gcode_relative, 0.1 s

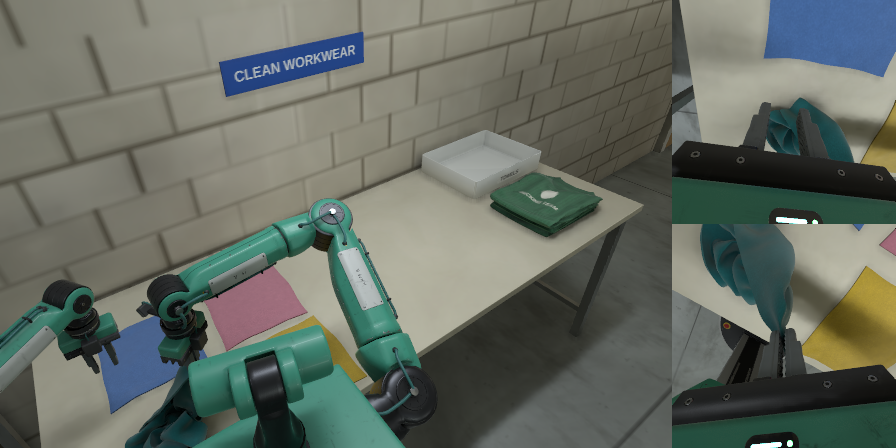R 415 59 227, -1 2 -100, 70 -72 -2, 5. L 570 231 198, -1 0 -100, 0 -100 0, 31. Base. Camera -287 86 1025, 70 -42 -58, -54 -84 -5

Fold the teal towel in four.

T1 G91 G1 X0.0 Y0.6 Z18.8 A0.0 B0.0 C0.0 S1.6
